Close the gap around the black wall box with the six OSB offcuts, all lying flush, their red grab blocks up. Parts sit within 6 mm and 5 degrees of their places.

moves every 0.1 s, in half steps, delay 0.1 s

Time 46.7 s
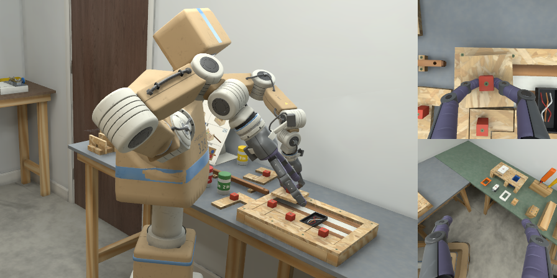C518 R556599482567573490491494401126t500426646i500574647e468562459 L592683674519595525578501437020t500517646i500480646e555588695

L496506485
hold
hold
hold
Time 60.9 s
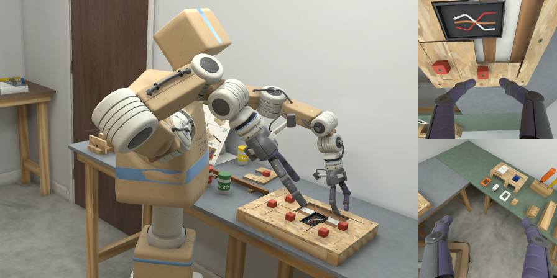C518 R556599482567573490492494401126t500426646i500574647e468561459 L627678630526594478566499575043t500530646i500470646e562596669

L452496606510498500500e475492598
L453498602511498498500
L454498603514498498500
L455498606514498498500
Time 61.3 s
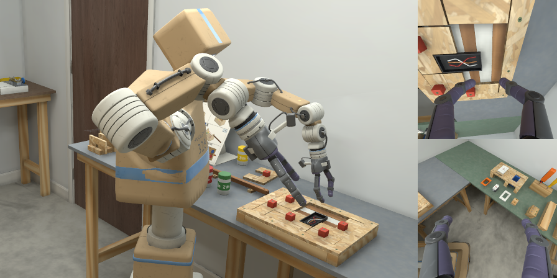C518 R556599482567573490491494401126t500426646i500574647e468562459 L618676652529595485564493576043t500530646i500470646e556593693

L454500607514498498500
L455500606513498499500
L456498604510498500500
L456498604506498499500
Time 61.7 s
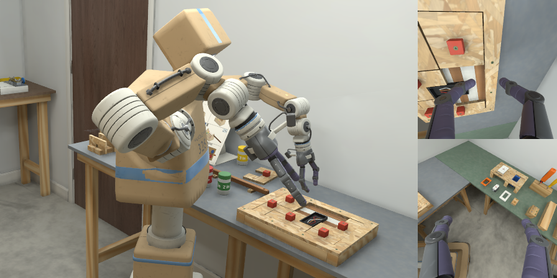C518 R556599483567573490491494401126t500426646i500574647e468562459 L609676675531595495563484576043t500530646i500470646e547592709

L456498604503498500500
L458498605500498500500
L458498605496496499500
L456498604492496501500
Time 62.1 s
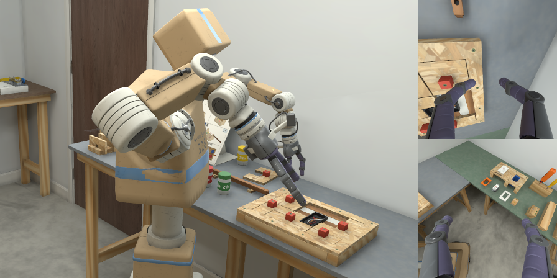C518 R556599483567573490491494401126t500426646i500574647e468562459 L600676697531595498562482577043t500530646i500470646e533592723

L456498604489498502500
L458498605487498501500
L455498609486498502500
L456496607486498502500
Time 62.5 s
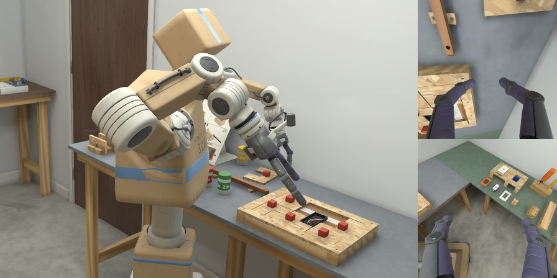C518 R556599483567573490491494401126t500426646i500574647e468562459 L591677719531595491560488579043t500530646i500470646e518592731

L459498604488498503500
L457504602489496502500
L460514595492496501500
L462528589494498501500e539514484
